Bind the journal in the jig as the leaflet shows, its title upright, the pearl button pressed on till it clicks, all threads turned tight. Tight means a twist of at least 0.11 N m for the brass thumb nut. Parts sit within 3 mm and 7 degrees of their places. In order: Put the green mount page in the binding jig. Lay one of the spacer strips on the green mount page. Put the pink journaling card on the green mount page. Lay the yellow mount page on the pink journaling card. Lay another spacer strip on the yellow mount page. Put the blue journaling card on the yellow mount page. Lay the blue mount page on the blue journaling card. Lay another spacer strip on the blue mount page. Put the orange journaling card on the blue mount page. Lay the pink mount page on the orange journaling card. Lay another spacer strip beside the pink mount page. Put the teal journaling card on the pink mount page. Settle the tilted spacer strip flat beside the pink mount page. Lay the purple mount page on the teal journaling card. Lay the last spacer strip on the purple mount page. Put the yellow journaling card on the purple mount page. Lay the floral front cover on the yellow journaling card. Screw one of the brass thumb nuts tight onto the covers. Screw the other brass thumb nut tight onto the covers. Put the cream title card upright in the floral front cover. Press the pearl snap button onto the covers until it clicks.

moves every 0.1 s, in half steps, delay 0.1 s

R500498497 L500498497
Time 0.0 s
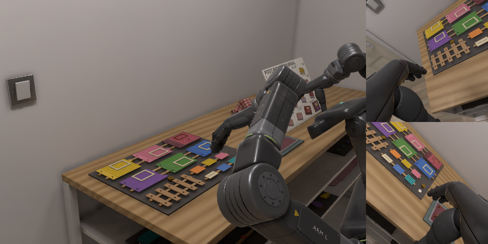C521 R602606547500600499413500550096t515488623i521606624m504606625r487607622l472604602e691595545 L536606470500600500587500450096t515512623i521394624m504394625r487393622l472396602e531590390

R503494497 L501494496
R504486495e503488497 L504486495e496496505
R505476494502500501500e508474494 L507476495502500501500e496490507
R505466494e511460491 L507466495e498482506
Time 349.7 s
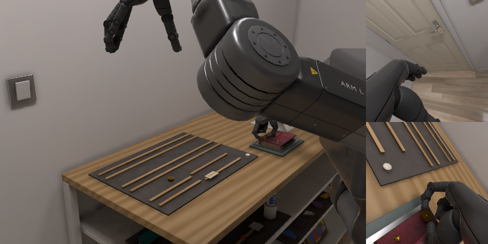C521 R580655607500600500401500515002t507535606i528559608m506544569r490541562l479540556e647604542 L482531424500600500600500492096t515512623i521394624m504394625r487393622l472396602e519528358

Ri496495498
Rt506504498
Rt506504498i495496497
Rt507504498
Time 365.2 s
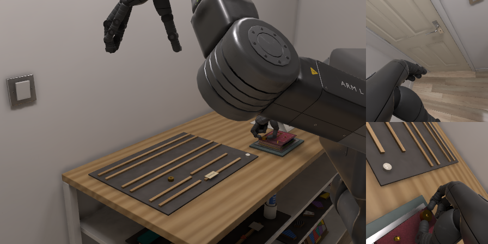C521 R580655607499600500401499515012t519528607i518565608m506544570r490541562l479540556e647604542 L482531424500600500600500492096t515512623i521394624m504394625r487393622l472396602e519528358

Ri500501500r500500502l500499503
R500498497500498500500m500500501r500500502
Rt500504500i500496500r500499502
Rt500505500i500495500
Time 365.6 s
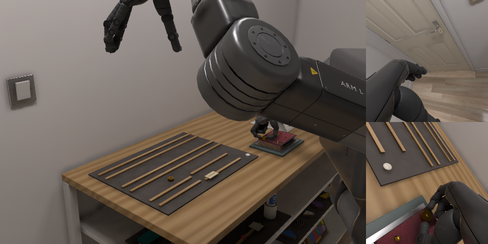C521 R580655606499600500401499515013t517527607i518567608m506544574r490541565l478539559e647604542 L482531424500600500600500492096t515512623i521394624m504394625r487393622l472396602e519528358

R497496497i500495500
Rt500503500i501495500
Rt501501498i501496498
Rt501508495i502491494m500500497r500500497l501501498
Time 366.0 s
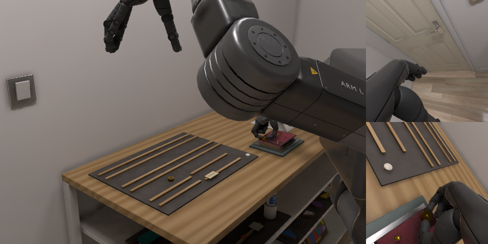C521 R580655606499600500401499515007t517530607i518562609m506544574r490540566l478539559e647604542 L482531424500600500600500492096t515512623i521394624m504394625r487393622l472396602e519528358

Rt502515492i503486491
Rt502516492i503485491m500500497r500500497l501500497
Rt502518491i503483490m500500497r500500497l501500498
Rm500500497l500500498
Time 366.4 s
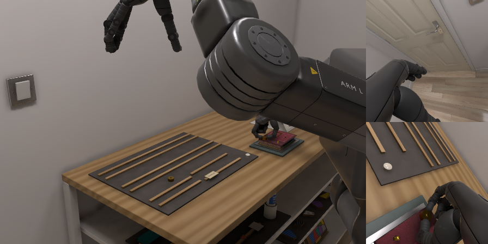C521 R580655606499600500401499515006t518531606i518561608m506544570r490540562l479539556e647604542 L482531424500600500600500492096t515512623i521394624m504394625r487393622l472396602e519528358

Rm500500497r500500497l500500498
Rm500500497l500500498
Rm500500497r500501497l500501498
R498498499500502500500
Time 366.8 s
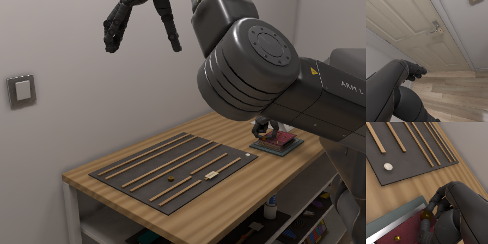C521 R580655606499600500401499514006t518531606i518561608m506544567r490540560l479540554e647604542 L482531424500600500600500492096t515512623i521394624m504394625r487393622l472396602e519528358

R498498499500516500500m500500497r500501498l500501498
R500498497500530500500
R500498497500536500500m500501498r500501498l500501498
R500498497500536500500
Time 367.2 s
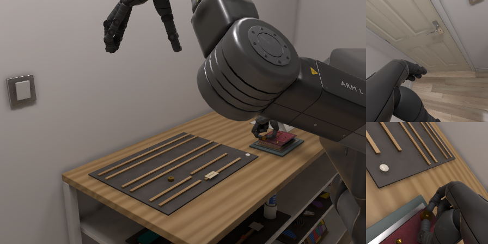C521 R580655606499600500405500531006t517532606i518561608m506544563r490541557l478541552e649605539 L482531424500600500600500492096t515512623i521394624m504394625r487393622l472396602e519528358

R498498499501536498500
R498498499501536498500r499502499
R500498497500536500500
R500498497500536500500
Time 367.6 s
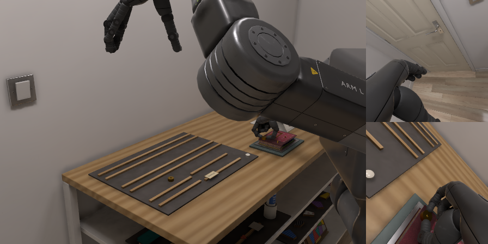C521 R580655606500600500414500552007t517532606i518561608m506545563r490543556l478542551e650607535 L482531424500600500600500492096t515512623i521394624m504394625r487393622l472396602e519528358

R498498499500536500500
R498498499500534500500
R498496499500520500500
hold
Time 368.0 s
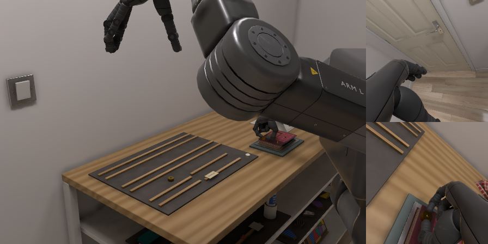C521 R581655606499600500429500571007t516532606i518561608m506545563r490543556l478542551e650610532 L482531424500600500600500492096t515512623i521394624m504394625r487393622l472396602e519528358

hold
R500498497500516500500
R500498497500530500500
R498498496501536498500
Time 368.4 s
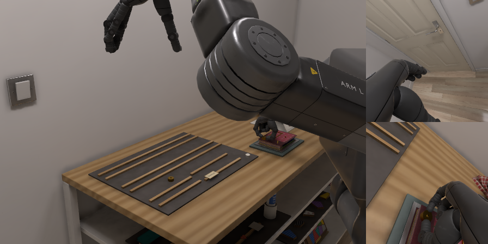C521 R581655606499600500435500576007t516532606i518561608m506545563r490543556l478542551e649612530 L482531424500600500600500492096t515512623i521394624m504394625r487393622l472396602e519528358

R498498496501536498500
R498498499500538500500
R498498499500538500500
R500496497498536499500
